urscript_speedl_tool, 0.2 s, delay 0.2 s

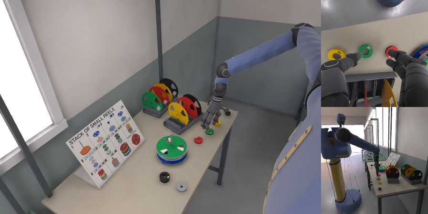R 271 954 1125, -15 98 -9, -70 -17 -69, 70, tips 0 -47 177, 15 45 178, -15 45 178. Base. Camera 1040, -3 58 81, 100 4 0

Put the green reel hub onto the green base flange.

speedl(in_tool([0.003, -0.016, 0.000, 0.08, 0.02, -0.03]), a=5)
rq_move(138)
set_thumb([0.000, 0.000, 0.000])
set_index([0.000, 0.000, 0.000])
set_middle([0.000, 0.000, 0.000])
set_base([0.000, 0.000, 0.00])
